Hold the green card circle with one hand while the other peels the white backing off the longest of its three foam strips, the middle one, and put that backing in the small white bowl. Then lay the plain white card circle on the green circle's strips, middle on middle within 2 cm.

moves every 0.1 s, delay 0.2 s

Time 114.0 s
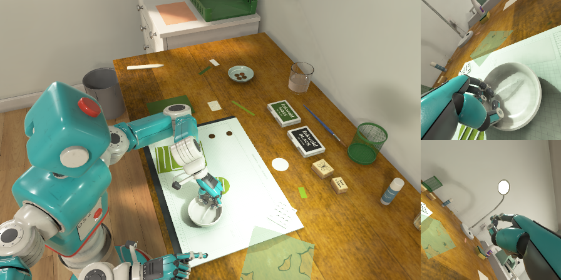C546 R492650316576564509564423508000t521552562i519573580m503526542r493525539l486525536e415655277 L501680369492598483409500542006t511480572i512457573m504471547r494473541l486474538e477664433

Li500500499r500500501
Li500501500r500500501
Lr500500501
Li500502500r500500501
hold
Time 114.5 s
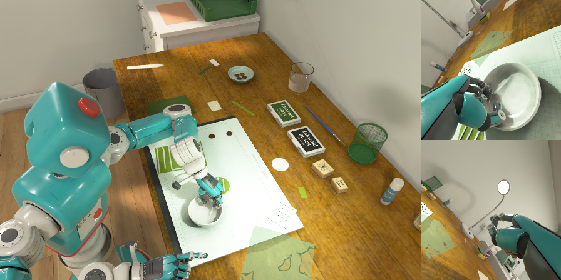C546 R492650316576564509564423508000t521552562i519573580m503526542r493525539l486525536e415655277 L501680369492598483409500542008t511481572i511455573m504471549r494473542l486474539e477664433

Lr500500501
hold
hold
hold
hold
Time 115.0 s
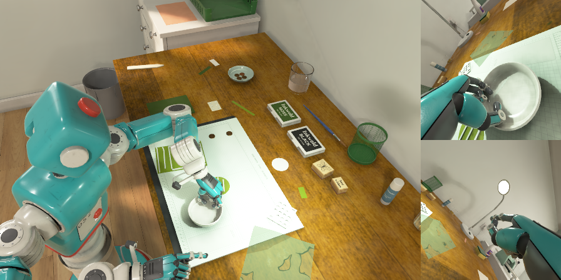C546 R492650316576564509564423508000t521552562i519573580m503526542r493525539l486525536e415655277 L501680369492598483409500542007t511481572i511457573m504471549r494473543l486474539e477664433

hold
L499489501t500498499i500502499
L499479501t500493497i501507497m500500499r500500499l500500499
L500476501t500497499i501503499m499500500r500501500l500501500
L503478503500499500500t500501501i500499501m500500501l500500501
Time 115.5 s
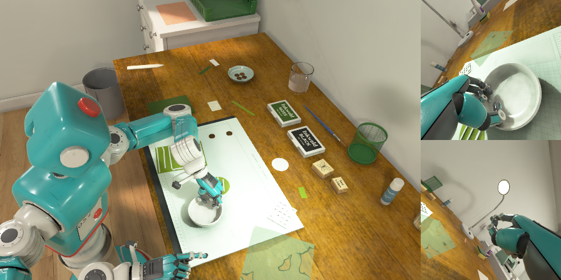C546 R492650316576564509564423508000t521552562i519573580m503526542r493525539l486525536e415655277 L501677370492598483409500542006t511480572i511458572m504471549r494473544l486474539e478663432

L516484512501495499500m500500501r500500501l500500501
L529490521503491498500
L537494528504489497500
L540496530504489497500
L541496530504489498500
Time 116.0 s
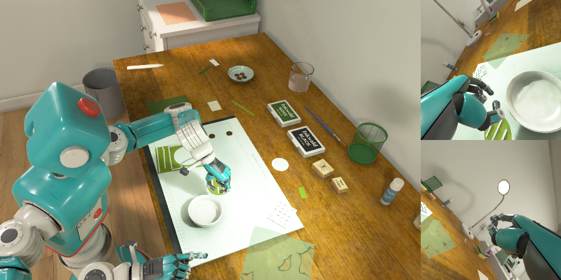C546 R492650316576564509564423508000t521552562i519573580m503526542r493525539l486525536e415655277 L510669376495599485406500534005t511480572i512459573m504471549r494474544l486474540e478660432

L540497530504488498500
L538502528504489497500
L535507526504490497500
L534510525504490497500
L533511524504490497500
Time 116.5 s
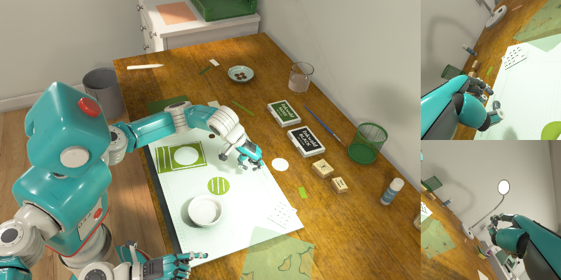C546 R492650316576564509564423508000t521552562i519573580m503526542r493525539l486525536e415655277 L531669392501600491401502514005t511480572i512458573m504471549r494473544l486474540e479659430

L533511524503490497500
L533511523503491498500
L533512523503491498500
L530511522504491498500
L518507514503494498500
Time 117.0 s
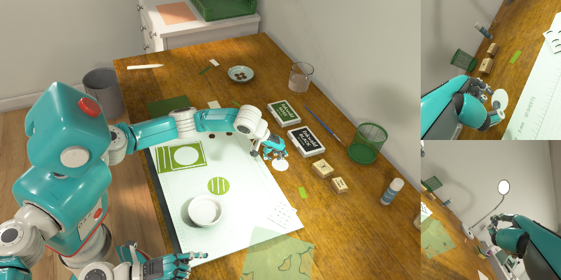C546 R492650316576564509564423508000t521552562i519573580m503526542r493525539l486525536e414655277 L550675405505600497400505497005t511480572i512458573m504471549r494473544l486474540e484659423

hold
hold
hold
hold
hold
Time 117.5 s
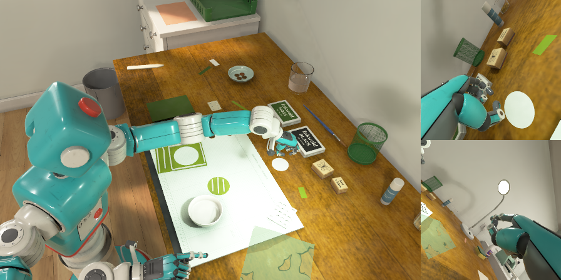C546 R492650316576564509564423508000t521552562i519573580m503526542r493525539l486525536e414655277 L557677410507600500401507490005t511480572i512458573m504471549r494473544l486474540e486658419

L497499499
hold
hold
hold
hold
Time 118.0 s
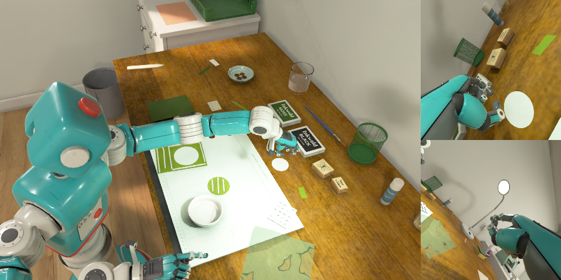C546 R492650316576564509564423508000t521552562i519573580m503526542r493525539l486525536e414655277 L557677410507600500401507490005t511480572i512458573m504471549r494473544l486474540e486658419

hold
hold
hold
hold
hold
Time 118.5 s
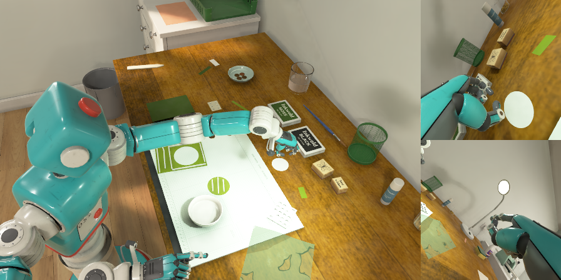C546 R492650316576564509564423508000t521552562i519573580m503526542r493525539l486525536e414655277 L557677410507600500401507490005t511480572i512458573m504471549r494473544l486474540e486658419

hold
hold
hold
hold
hold
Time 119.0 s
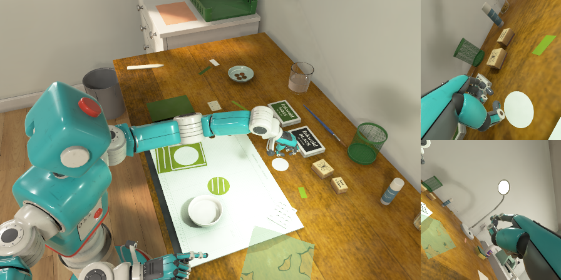C546 R492650316576564509564423508000t521552562i519573580m503526542r493525539l486525536e414655277 L557677410507600500401507490005t511480572i512458573m504471549r494473544l486474540e486658419

Lt500502502
Lt512517508
Lt513518508
Lt514517504
Lt516512499
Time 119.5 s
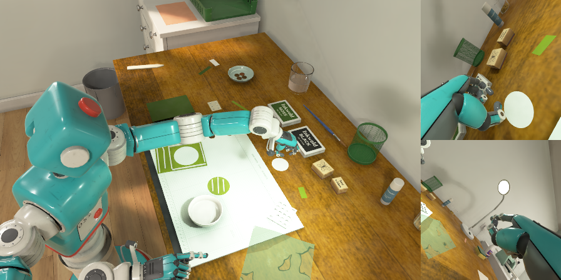C546 R492650316576564509564423508000t521552562i519573580m503526542r493525539l486525536e414655277 L557677410507600500401507490014t517489578i512458573m504471549r494473544l486474540e486658419

Lt516509497
Lt516507494
Lt518502491
Lt518499489
Lt517497488
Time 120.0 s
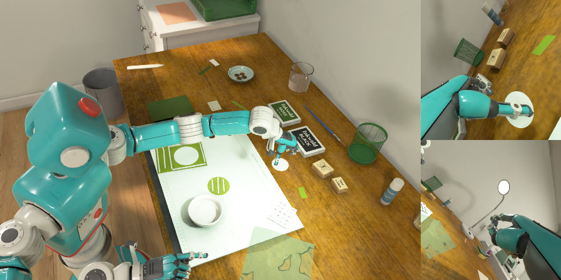C546 R492650316576564509564423508000t521552562i519573580m503526542r493525539l486525536e414655277 L557677410507600500401507490032t541507576i512458573m504471549r494473544l486474540e486658419

Lt516495486
Lt514495486
L498500500t512494486
L499506500t510494487
L500514501
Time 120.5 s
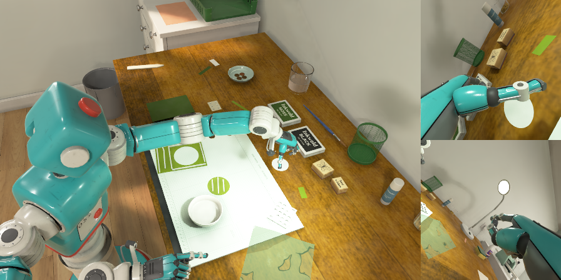C546 R492650316576564509564423508000t521552562i519573580m503526542r493525539l486525536e414655277 L557677410507600500401507490026t568501556i512458573m504471549r494473544l486474540e486658419

L500517502
L500515502
L499510501
L498507499
L497505499
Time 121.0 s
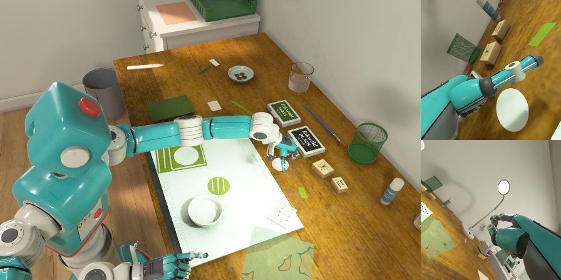C546 R492650316576564509564423508000t521552562i519573580m503526542r493525539l486525536e414655277 L558685411507600500401507490021t575496545i512458573m504471549r494473544l486474540e485661419

L497504500
L495503499
L493503498
L491503498
L491503498
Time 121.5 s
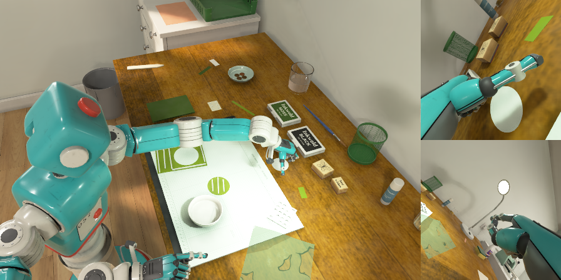C546 R492650316576564509564423508000t521552562i519573580m503526542r493525539l486525536e415655277 L557686410508600500401508490022t575496545i512458572m504471549r494473544l486474540e485663420

L491502497e498500505
L491502497
L492502498
L492502498
L493502498
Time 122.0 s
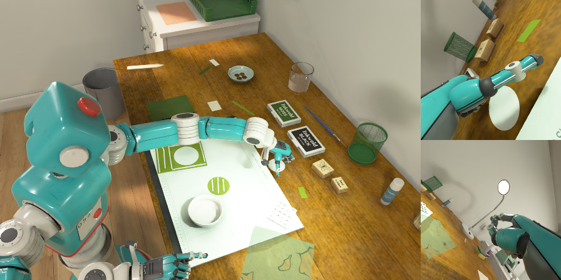C546 R492650316576564509564423508000t521552562i519573580m503526542r493525539l486525536e415655277 L554686409508600500401508490022t575496545i512458571m504471549r494473544l486474540e482663424

hold
L498500500
L498497500
L498493500
L498488500
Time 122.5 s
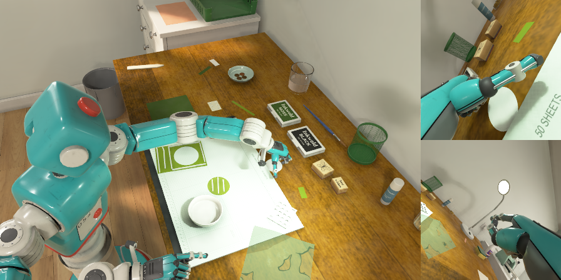C546 R492650316576564509564423508000t521552562i519573580m503526542r493525539l486525536e415655277 L552686408507600500401507490022t575496545i512458572m504471549r494473544l486474540e482663425

L498490500
L498495500
hold
hold
L499498500t493504510i499492500
